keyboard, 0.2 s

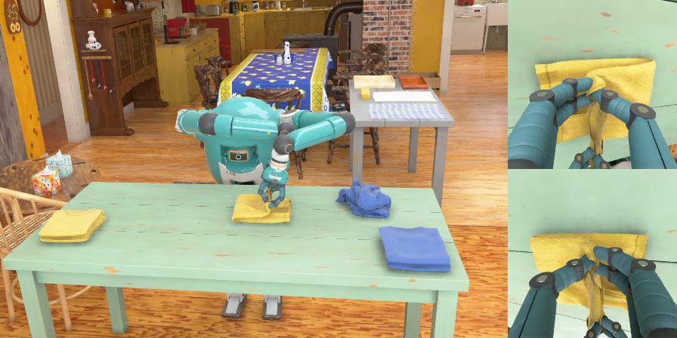R 35 806 1923, -25 97 4, 96 25 -15, 0, tips 0 -6 143, 12 7 145, -12 7 145. L 22 810 1782, -24 97 5, -96 -24 15, 0, tips 0 6 143, 12 -7 144, -12 -7 144. Base. Camera 1661, -2 35 94, 100 4 0

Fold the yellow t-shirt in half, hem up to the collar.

R> d13 f12 s2 L> d13 f13 s2
